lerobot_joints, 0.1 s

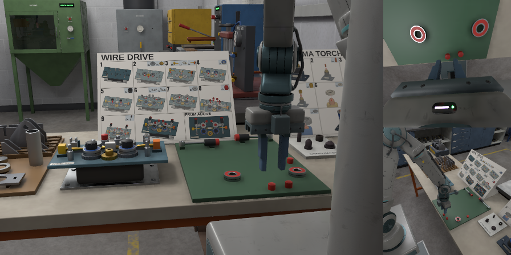R joints -33 25 -34 133 29 29 -22, 415 23 67, 0 0 -100, -4 -100 0, 30. Torso joints 541. Base. Camera -304 320 358, 95 -17 -27, -17 -98 -1
{"j1.pos": -33.1, "j2.pos": 25.0, "j3.pos": -33.5, "j4.pos": 133.4, "j5.pos": 29.1, "j6.pos": 28.8, "j7.pos": -21.7, "grip.pos": 27, "t1.pos": 541.0, "forward.pos": 0.0, "left.pos": 0.0, "turn_left.pos": 0.0}

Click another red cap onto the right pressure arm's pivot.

{"j1.pos": -32.9, "j2.pos": 25.2, "j3.pos": -33.3, "j4.pos": 133.5, "j5.pos": 29.4, "j6.pos": 28.5, "j7.pos": -22.0, "grip.pos": 27, "t1.pos": 541.1, "forward.pos": 0.0, "left.pos": 0.0, "turn_left.pos": 0.0}
